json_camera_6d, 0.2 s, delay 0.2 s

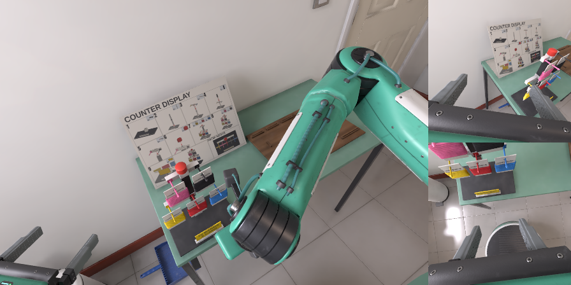R 52 196 489, -7 40 91, 85 -45 26, 66. L -295 188 436, 13 -41 90, 99 9 -10, 110. Base. Camera 1515, -11 -67 -74
{"right": {"position": [0.052, 0.196, 0.489], "rotation": [-0.519, -0.796, 0.310, 0.852, -0.453, 0.264], "gripper": 0.066}, "left": {"position": [-0.295, 0.188, 0.436], "rotation": [0.039, -0.907, -0.420, 0.991, 0.087, -0.098], "gripper": 0.110}, "base": [0.000, 0.000, 0.000]}

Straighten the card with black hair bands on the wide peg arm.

{"done": true}
